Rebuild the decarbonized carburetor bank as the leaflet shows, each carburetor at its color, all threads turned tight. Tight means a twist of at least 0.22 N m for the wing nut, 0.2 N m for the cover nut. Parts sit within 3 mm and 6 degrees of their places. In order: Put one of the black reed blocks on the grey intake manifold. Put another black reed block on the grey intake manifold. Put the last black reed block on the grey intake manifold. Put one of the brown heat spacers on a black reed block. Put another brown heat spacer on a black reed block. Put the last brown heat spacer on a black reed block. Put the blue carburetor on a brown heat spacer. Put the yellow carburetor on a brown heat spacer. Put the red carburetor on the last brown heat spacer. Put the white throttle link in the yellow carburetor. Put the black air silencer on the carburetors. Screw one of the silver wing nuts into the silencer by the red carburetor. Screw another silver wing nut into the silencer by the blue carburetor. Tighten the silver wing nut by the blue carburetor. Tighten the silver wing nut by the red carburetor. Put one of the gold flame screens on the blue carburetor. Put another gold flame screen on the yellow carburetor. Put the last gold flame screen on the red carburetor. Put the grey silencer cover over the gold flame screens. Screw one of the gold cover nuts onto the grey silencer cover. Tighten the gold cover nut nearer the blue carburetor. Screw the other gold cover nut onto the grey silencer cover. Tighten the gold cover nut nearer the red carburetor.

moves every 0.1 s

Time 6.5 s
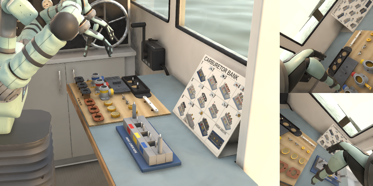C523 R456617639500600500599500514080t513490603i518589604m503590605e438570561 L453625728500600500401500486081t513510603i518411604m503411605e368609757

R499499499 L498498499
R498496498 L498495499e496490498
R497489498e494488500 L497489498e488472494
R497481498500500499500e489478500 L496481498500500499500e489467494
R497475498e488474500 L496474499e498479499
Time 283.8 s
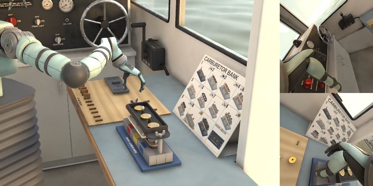C523 R492655640500600500598500479056t513505605i518574605m503573605e444615574 L333599795500600500437500423081t513510603i518411604m503411605e251580756

R486509551501492500500e520516538
R486510552501492501500e517523540
R487509553501492501500e513527542
R487509553501492500500
R486509552501492500500
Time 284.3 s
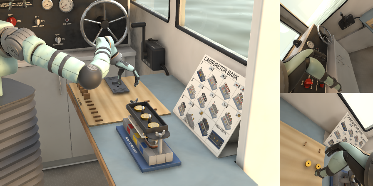C523 R485660669499600500600501493056t513505605i518574605m503573605e453626596 L333599795500600500437500423081t513510603i518411604m503411605e251580756

R485509552501492500500
R486509552501492499500
R487509551501492499500
R487510551501492500500
R487511551501492500500
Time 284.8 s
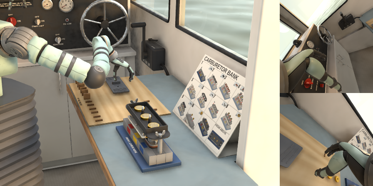C523 R479666698500600499600500508056t513505605i518574605m503573605e454636622 L333599795500600500437500423081t513510603i518411604m503411605e251580756

R486512551501492500500
R486513550501492500500
R487513549501493500500
R488512548501493499500
R489511542501493499500
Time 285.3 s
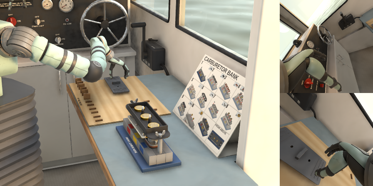C523 R472674726500600499598500522056t513505605i518574605m503573605e448638646 L333599796500600500437500423081t513510603i518411604m503411605e251580756

R491510535501494500500
R493510525501496500500
R496509515501497500500
R498506506
hold
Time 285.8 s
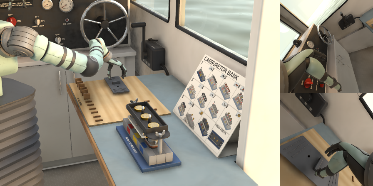C523 R469679739500600499596500529056t513505605i518574605m503573605e443637656 L333599796500600500437500423081t513510603i518411604m503411605e251580756

hold
hold
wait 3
R501499498
hold
hold
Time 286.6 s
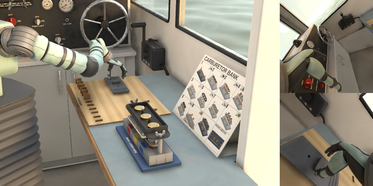C523 R469679738500600500596500529056t513505605i518574605m503573605e443637656 L333599796500600500437500423081t513510603i518411604m503411605e251580756

hold
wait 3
R499506498
R498513497
R499513498
R499511499
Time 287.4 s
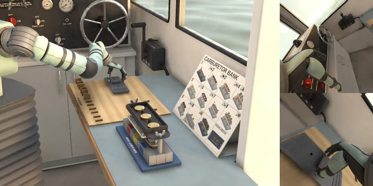C523 R469684738500600500596500529056t513505605i518574605m503573605e443638656 L333599796500600500437500423081t513510603i518411604m503411605e251580756

R499506498
hold
hold
hold
Rt500505500i500495500m500495500
hold
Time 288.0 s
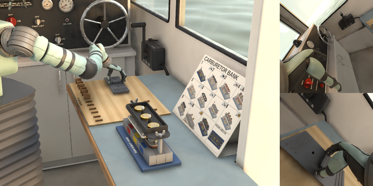C523 R469686738500600500596500529052t513507605i518572605m503571605e442639656 L333599796500600500437500423081t513510603i518411604m503411605e251580756

Ri500495500m500495500
R500498499t500504500i500495500m500495500
Rt500504500i500495500m500495500
Rt500504500i500495500m500495500
Rt500504500i500495500m500494500
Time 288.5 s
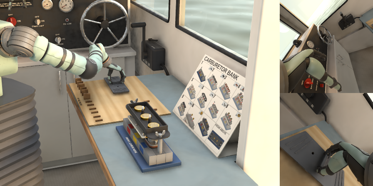C523 R469686738500600500596500529041t513511605i518565606m503564606e442639656 L333599796500600500437500423081t513510603i518411604m503411605e251580756

Rt500501500i500499500m500499500
Rt500506499i500497499m500499499
Rt500511499i500495499m500499499
Rt500512498i500494499m501497499
Rt501512498i499492499m501495499
hold
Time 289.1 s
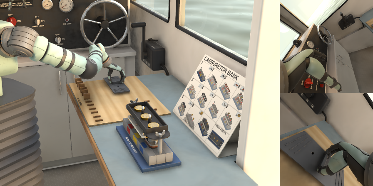C523 R469686738500600500596500529038t513513604i518565605m503564605e442639656 L333599796500600500437500423081t513510603i518411604m503411605e251580756

Ri499491499
hold
R501494496
R502488491
R504483481e512497483
R508481468e516498471
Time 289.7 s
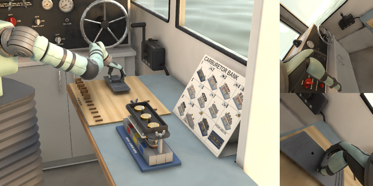C523 R469682734500600500596500529037t513513604i518565605m504561605e445638652 L333599796500600500437500423081t513510603i518411604m503411605e251580756

R511481458e516499462
R512481453e516497458
R512481451500500500500m500499500e515495456
R512481451e513492455
R512481451e511488455
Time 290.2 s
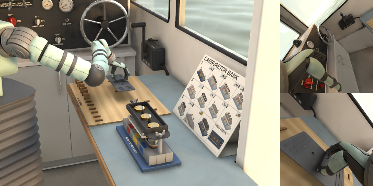C523 R475672710500600501596499529037t513513604i518565606m503561605e453636627 L333599795500600500437500423081t513510603i518411604m503411605e251580756

R512481451e508484454
R512481451
R512481451
R512481451
R512481451
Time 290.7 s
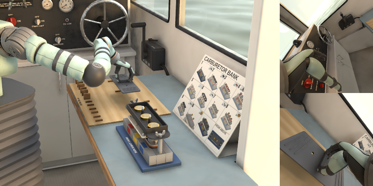C523 R482662683500600501596500529037t513513604i518565606m503561605e455625601 L333599795500600500436500423081t513510603i518411604m503411605e251580756

R513481451
R512480451
R511480451
R511481451499499500500e481452460
R511483452e477464464 Le502500501
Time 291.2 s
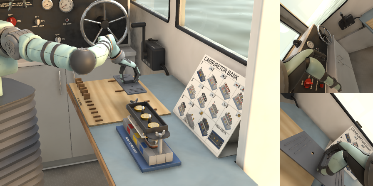C523 R488653656500600501595500530037t513513604i518565606m503561605e448602576 L333599795500600500436500423081t513510603i518411604m503411605e251580756

R511487452e474493466 Le501502501
R512490451500500500500
R513490448
R513492447499500500500
R512495447
